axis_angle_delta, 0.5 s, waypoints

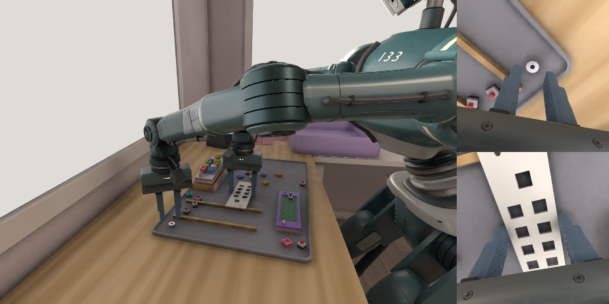R 416 -62 23, 0 6 -100, 99 -15 -1, 58. L 581 111 41, 0 0 -100, 92 40 0, 26. Base. Camera 376 629 390, 11 -94 -33, -99 -12 0

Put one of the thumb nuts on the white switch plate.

right position: -1.6 0.3 2.5; rotation: -0.03 -0.01 1.00 16.9; gripper: 5.2
left position: -0.1 0.2 -2.1; gripper: 0.9
base: 0.0 0.0 0.0
